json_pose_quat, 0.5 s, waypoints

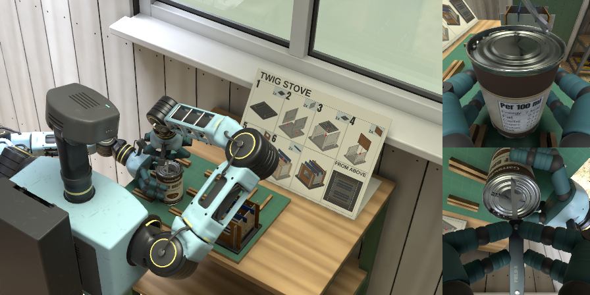R 426 48 163, 32 22 -92, -48 88 5, 4, tips 19 -11 106, 19 9 105, -19 15 108, -19 -13 108. L 415 37 66, 7 -96 -25, -100 -7 0, 64, tips 19 39 131, 19 -41 131, -19 -42 131, -19 42 131. Base. Camera -690 -845 1415, 64 41 -65, 56 -83 2
{"right": {"position": [0.426, 0.048, 0.163], "rotation": [0.186, -0.237, 0.951, 0.072], "gripper": 0.004, "thumb": [0.019, -0.011, 0.106], "index": [0.019, 0.009, 0.105], "middle": [-0.019, 0.015, 0.108], "ring": [-0.019, -0.013, 0.108]}, "left": {"position": [0.415, 0.037, 0.066], "rotation": [0.416, 0.579, -0.540, 0.447], "gripper": 0.064, "thumb": [0.019, 0.039, 0.131], "index": [0.019, -0.041, 0.131], "middle": [-0.019, -0.042, 0.131], "ring": [-0.019, 0.042, 0.131]}, "base": [0.000, 0.000, 0.000]}

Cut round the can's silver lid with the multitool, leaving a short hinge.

{"right": {"position": [0.425, 0.046, 0.162], "rotation": [0.186, -0.237, 0.951, 0.071], "gripper": 0.003, "thumb": [0.019, -0.011, 0.105], "index": [0.019, 0.008, 0.104], "middle": [-0.019, 0.008, 0.103], "ring": [-0.019, -0.007, 0.103]}, "left": {"position": [0.415, 0.038, 0.064], "rotation": [0.416, 0.580, -0.540, 0.446], "gripper": 0.049, "thumb": [0.018, 0.030, 0.130], "index": [0.019, -0.024, 0.130], "middle": [-0.019, -0.025, 0.130], "ring": [-0.019, 0.025, 0.130]}}
